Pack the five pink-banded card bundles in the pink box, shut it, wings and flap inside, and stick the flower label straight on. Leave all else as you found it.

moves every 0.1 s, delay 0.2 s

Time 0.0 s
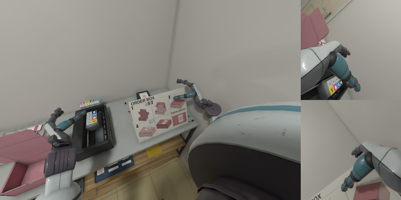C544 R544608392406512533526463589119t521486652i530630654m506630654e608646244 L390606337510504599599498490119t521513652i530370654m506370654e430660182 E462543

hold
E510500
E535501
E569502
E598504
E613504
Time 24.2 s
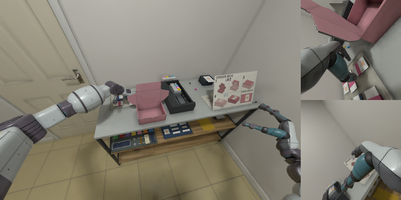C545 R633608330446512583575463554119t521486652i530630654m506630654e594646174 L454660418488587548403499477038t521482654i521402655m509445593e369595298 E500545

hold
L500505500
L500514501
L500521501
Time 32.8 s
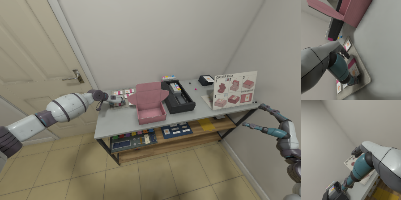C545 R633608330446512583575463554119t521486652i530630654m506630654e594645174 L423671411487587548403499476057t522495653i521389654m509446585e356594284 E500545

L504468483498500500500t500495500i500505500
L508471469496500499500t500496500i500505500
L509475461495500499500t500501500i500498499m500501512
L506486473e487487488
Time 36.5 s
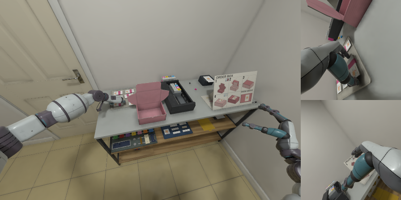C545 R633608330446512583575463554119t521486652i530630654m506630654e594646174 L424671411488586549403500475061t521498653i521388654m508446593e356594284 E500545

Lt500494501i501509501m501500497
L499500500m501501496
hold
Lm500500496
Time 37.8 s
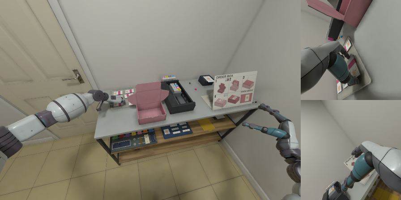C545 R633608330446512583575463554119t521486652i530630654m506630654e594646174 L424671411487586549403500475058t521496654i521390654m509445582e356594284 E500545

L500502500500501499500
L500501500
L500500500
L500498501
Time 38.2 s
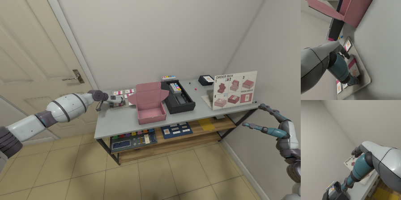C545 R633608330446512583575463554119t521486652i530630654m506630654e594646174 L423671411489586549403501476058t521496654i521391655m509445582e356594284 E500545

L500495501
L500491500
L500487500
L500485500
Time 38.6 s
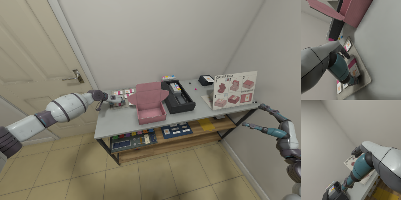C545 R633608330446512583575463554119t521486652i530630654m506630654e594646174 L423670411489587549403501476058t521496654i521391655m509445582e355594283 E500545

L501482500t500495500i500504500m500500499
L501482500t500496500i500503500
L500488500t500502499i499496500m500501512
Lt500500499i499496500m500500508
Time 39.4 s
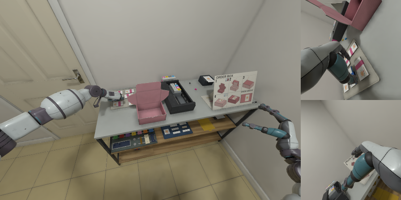C545 R633608330446512583575463554119t521486652i530630654m506630654e594646174 L424660411489586549403501477048t522489653i521396655m509446590e353591283 E500545

L498502497514500504500t500508500i500492500
L498502496517500504500
L498503496517500504500
L498503497514500504500
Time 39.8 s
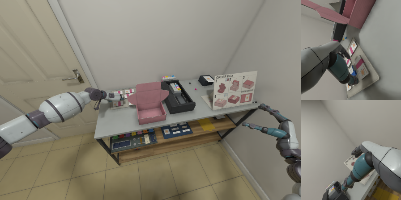C545 R633608330446512583575463554119t521486652i530630654m506630654e594646174 L423661411486579559403500477059t521496654i521387655m509445593e351591279 E500545

L499501499509500503500
L500501499504500501500
hold
hold
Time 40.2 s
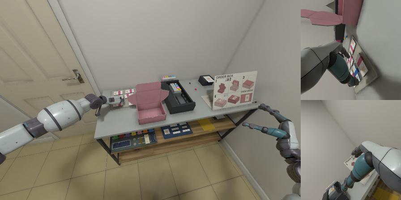C545 R633608330446512583575463554119t521486652i530630654m506630654e594646174 L422661411482565573403500476063t521499653i522386655m509445593e349595272 E500545

L500511499501500500500
L500522498
L502522498
L502514500
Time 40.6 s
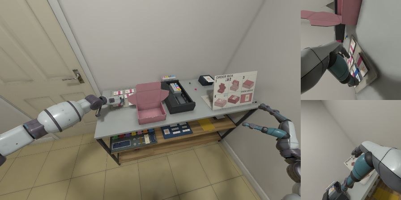C545 R633608330446512583575463554119t521486652i530630654m506630654e594646174 L422662410482564574403500476063t521499653i522386655m509445593e349597272 E500545

L502510501
L503508500
L503506500
L502506501
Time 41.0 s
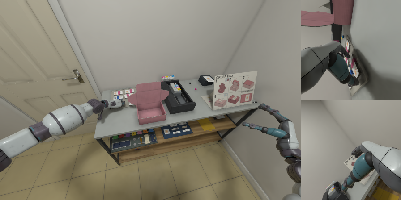C545 R633608330446512583575463554119t521486652i530630654m506630654e594646174 L423670410482564575403500476063t521499653i522386655m509445593e352600272 E500545

L501504501
hold
L500502500t500497500i500501500m500500499
Lt501494501i501505501m500501496
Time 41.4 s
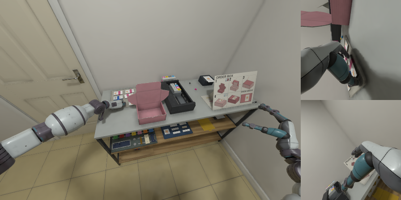C545 R633608330446512583575463554119t521486652i530630654m506630654e594646174 L424672410482564575403500476063t521499653i521386655m509445593e353601272 E500545

Lt501492501i501506501
L500502500t501491501i501508501m500501496
Lt501492500i501508500m500500496
Lm500500496
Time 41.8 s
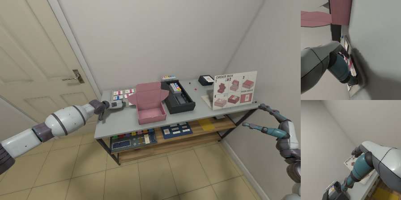C545 R633608330446512583575463554119t521486652i530630654m506630654e594646174 L424672410482564575403500476058t520496654i521388655m509446590e353601272 E500545

Lm500500496
Lt502492500i502509500m500500496
Lt502491500m500500496
Li501510500m500500496
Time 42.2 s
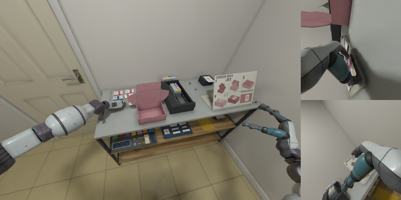C545 R633608330446512583575463554119t521486652i530630654m506630654e594646174 L424672410482564575403500476057t520495653i521388655m509446585e353602272 E500545

Lt502490500i501511501
Lt502489500m500499498
hold
hold
L499500500m500499499
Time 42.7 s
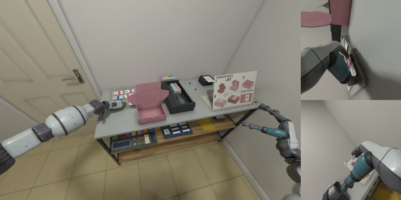C545 R633608330446512583575463554119t521486652i530630654m506630654e594646174 L424672410482564575403500476057t520494653i521389655m509446580e353602272 E500545

L499497500
L500494500
L500491500
L500488500
L500485500
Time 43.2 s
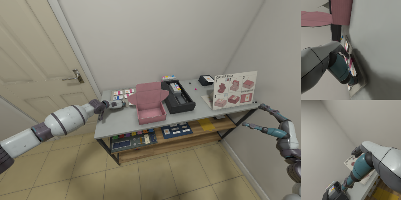C545 R633608330446512583575463554119t521486652i530630654m506630654e594646174 L424670410482564575403500476057t522494653i521389655m509444579e352601272 E500545

L500483500
L500484500t499490500
L500489500
hold
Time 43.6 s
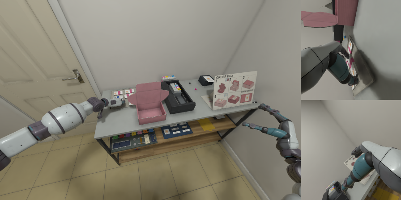C545 R633608330446512583575463554119t521486652i530630654m506630654e594646174 L424665410482564575403500476057t522494653i521389655m509444579e351599272 E500545

hold
hold
L504494489
L508487476499500500500
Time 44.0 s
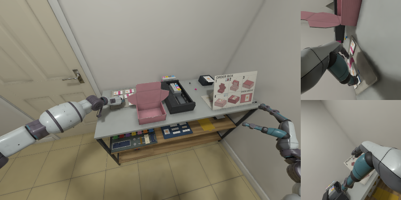C545 R633608330446512583575463554119t521486652i530630654m506630654e594646174 L424662410482564575403500476057t521494653i521389655m509444579e350597272 E500545

L511481465498500499500
L512478459497501499500
L514477457497501499500
L515477458497501499500
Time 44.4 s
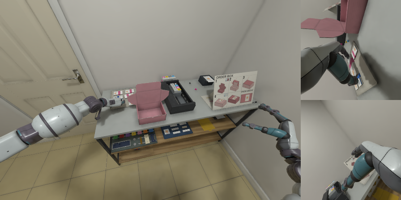C545 R633608330446512583575463554119t521486652i530630654m506630654e594646174 L427656399482566573403500476057t521494653i521389655m509444579e347597266 E500545

L522480461497501499500
L530483466497501500500
L540489476497500500500
L547494486497500499500
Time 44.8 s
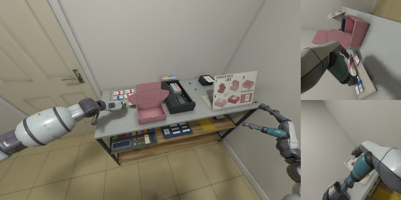C545 R633608330446512583575463554119t521486652i530630654m506630654e594646174 L436646381484569571402501478057t521494653i521389655m509444579e341593257 E500545

L551498494497500499500
L552500498497500499500
L552502498
L551502497498500500500
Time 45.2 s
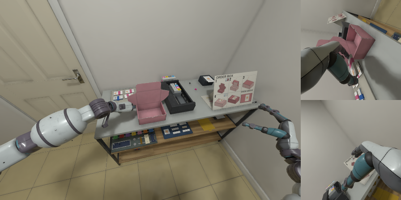C545 R633608330446512583575463554119t521486652i530630654m506630654e594646174 L453644375485571568402500478057t521494653i521389655m509444579e348602262 E500545

L551501497497500500500
L551500498497500499500
L551501498498500499500
L549501497498501499500
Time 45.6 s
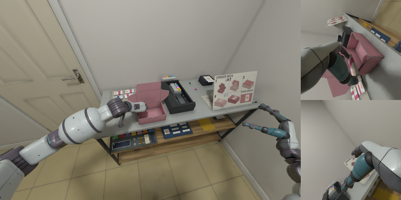C545 R633608330446512583575463554119t521486652i530630654m506630654e594646174 L478645374485574565402500478057t521494653i521389655m509444579e364615273 E500545

L542501498
L531500499499500500500
L516500498
L505500499
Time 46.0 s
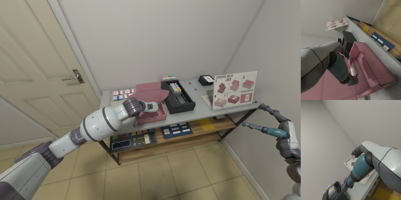C545 R633608330446512583575463554119t521486652i530630654m506630654e594646174 L498645373486576563402500478057t521494653i521389655m509444579e380624283 E500545

hold
hold
L498511505499500499500
L497523511497500499500
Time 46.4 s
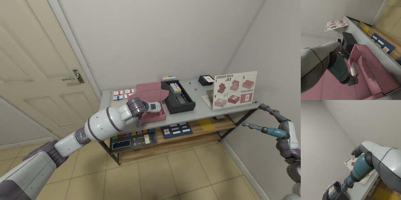C545 R633608330446512583575463554119t521486652i530630654m506630654e594646174 L501645373486576563402500478057t521494653i521389655m509444579e384626285 E500545

L496533516495501499500
L496537519495501499500
L495539518495500499500
L495537515496500499500
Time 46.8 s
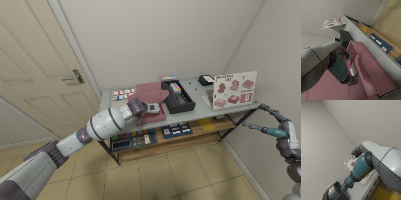C545 R633608330446512583575463554119t521486652i530630654m506630654e594646174 L500654377487579560402500479057t521494653i521389655m509444579e384626284 E500545

L497528509498500499500
L500519503499500499500
L501509500
hold
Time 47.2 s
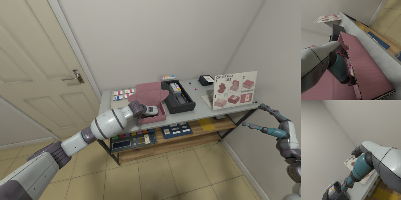C545 R633608330446513583575463554119t521486652i530630654m506630654e594645174 L498671383488583555402500479057t521494653i521389655m509444579e386628284 E500545

L499503500
hold
Lt502492501i502508501
Lt501497500i501503500
L499502501t500501500i500499500
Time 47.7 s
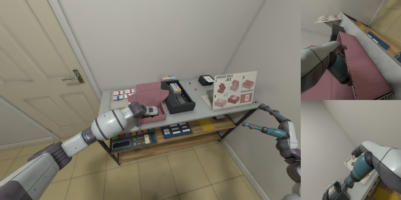C545 R633608330446512583575463554119t521486652i530630654m506630654e594646174 L498671384489583555402501479057t519494653i520389655m509444579e387628284 E500545

hold
L500499500t500502500i500499500
L501488495501500501500i500499500
L503474489503500501500t500502500i500498500
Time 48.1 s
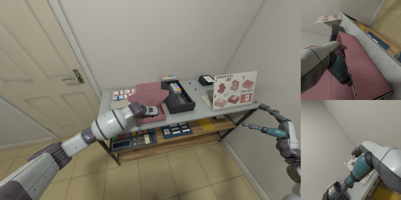C545 R633608330446512583575463554119t521486652i530630654m506630654e594646174 L498671384489583555402501479058t519495653i520388654m509444579e387628284 E500545

L504460483504500501500t501502500i501499500m500501503e492493501
L501455480505500502500t502502500i501500500m500501508
L489457483505500502500t502501500m500502509
L475465486505500502500m500501509
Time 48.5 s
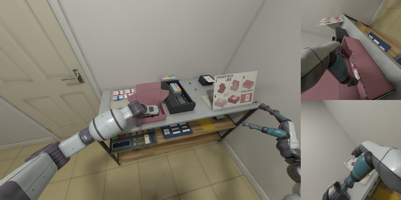C545 R633608330446512583575463554119t521486652i530630654m506630654e594646174 L499661379488581558402501479061t519497653i520386654m509445579e385627283 E500545

L461478494504500501500m500500506
L451491499503500501500i501500500m500499504
L446498502502500501500
L447498503502500501500
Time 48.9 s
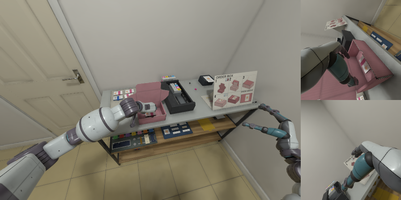C545 R633608330446512583575463554119t521486652i530630654m506630654e593646174 L492646374486576564402500479061t521498653i521387654m509447589e374621280 E500545

L448499503502500501500m500500501
L447499503502500500500
L447499503502500500500
L447499504502500501500
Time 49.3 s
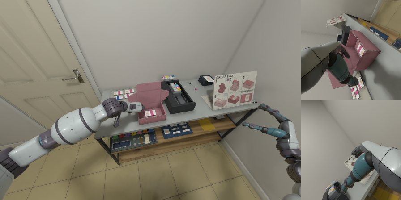C545 R633608330446512583575463554119t521486652i530630654m506630654e594646174 L466645375485573567402499479061t521498653i522387654m509446592e357610269 E500545

L449500510502500501500
L452502517502500500500
L461507529502500500500
L470510540502499501500
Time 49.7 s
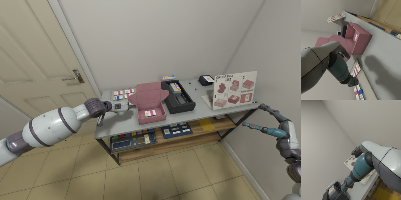C545 R633608330446512583575463554119t521486652i530630654m506630654e594646174 L444644377485571569402499479061t521498653i522387654m509446593e344596259 E500545

L479512546502499501500
L484512549
L486512549501500500500
L486511549502500500500
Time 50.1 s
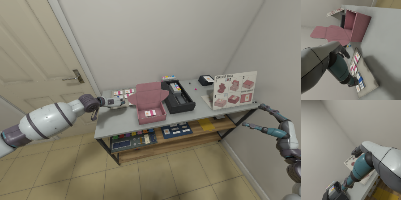C545 R633608330446512583575463554119t521486652i530630654m506630654e594646174 L429648393484568571402499478061t521498653i522387654m509446593e343593262 E500545

L486512548
L487513548501499501500
L487513549502499501500
L487513549
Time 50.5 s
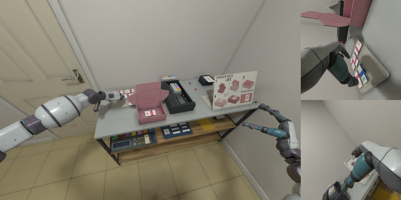C545 R633608330446512583575463554119t521486652i530630654m506630654e594646174 L423653414484567572402500478061t521498653i522387654m509446593e350594275 E500545

L487512549
L487512547501500501500
L490511539502500501500e529508526
L493509529
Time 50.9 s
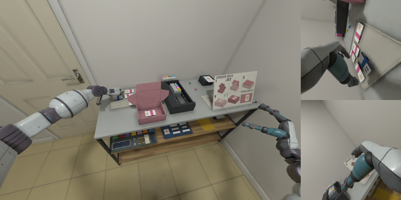C545 R633608330446512583575463554119t521486652i530630654m506630654e594645174 L416658436483566573403500478061t521498653i522387654m509446593e362597289 E500545

L496504516501499500500
hold
hold
hold
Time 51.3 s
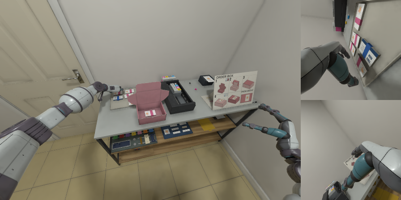C545 R633608330446513583575463554119t521486652i530630654m506630654e594645173 L413661449483565574403500478061t521498653i522387654m509446593e372600298 E500545

L500511500500499501500
L500521501
L501522501500499500500
L502513502
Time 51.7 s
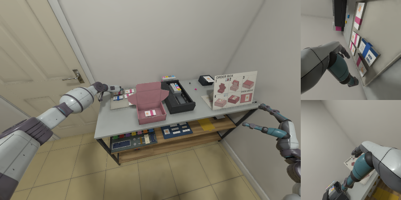C545 R633608330446512583575463554119t521486652i530630654m506630654e594646174 L412663449482564574403499477061t521498653i522387654m509446593e372601298 E500545

L502508501
L502508500
L503507500
L503506501
